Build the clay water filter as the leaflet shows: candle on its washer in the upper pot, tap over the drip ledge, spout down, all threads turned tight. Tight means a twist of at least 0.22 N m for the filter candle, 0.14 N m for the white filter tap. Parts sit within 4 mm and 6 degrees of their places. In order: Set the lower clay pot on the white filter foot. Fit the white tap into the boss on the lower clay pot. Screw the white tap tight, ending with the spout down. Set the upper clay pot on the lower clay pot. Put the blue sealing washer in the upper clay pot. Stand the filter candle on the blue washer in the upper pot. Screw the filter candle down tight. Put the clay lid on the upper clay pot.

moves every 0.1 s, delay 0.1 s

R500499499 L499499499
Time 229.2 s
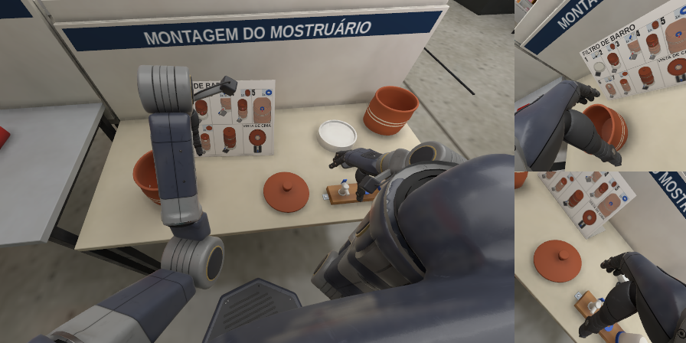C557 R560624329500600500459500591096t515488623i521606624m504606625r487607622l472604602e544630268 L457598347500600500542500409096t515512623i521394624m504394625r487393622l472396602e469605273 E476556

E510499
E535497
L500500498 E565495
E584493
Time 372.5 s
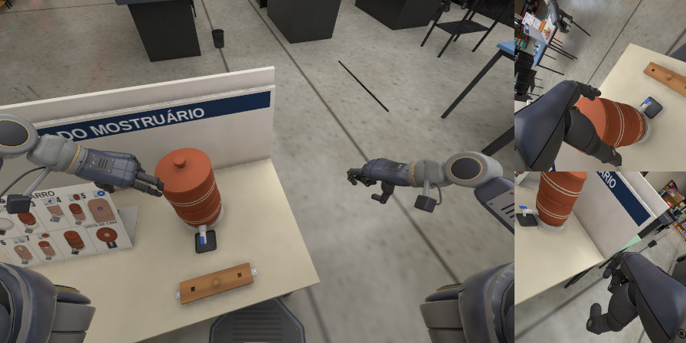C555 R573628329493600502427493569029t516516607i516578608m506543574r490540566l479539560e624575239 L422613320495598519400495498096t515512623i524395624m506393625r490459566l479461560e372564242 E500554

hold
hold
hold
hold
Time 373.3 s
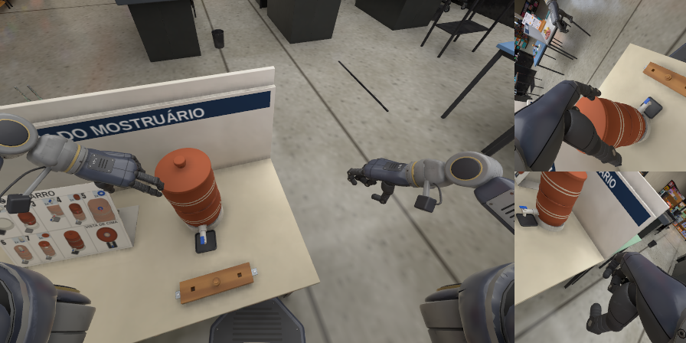C555 R573628329493600502427493569029t516516607i516578608m506543574r490540566l479539560e624575239 L422613320495598519400495498096t515512623i524395624m506393625r490459566l479461560e372564242 E500554

hold
hold
hold
hold
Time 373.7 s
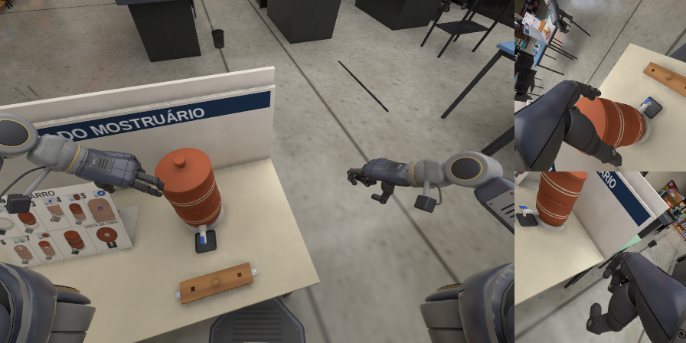C555 R573628329493600502427493569029t516516607i516578608m506543574r490540566l479539560e624575239 L422613320495598519400495498096t515512623i524395624m506393625r490459566l479461560e372564242 E500554

done
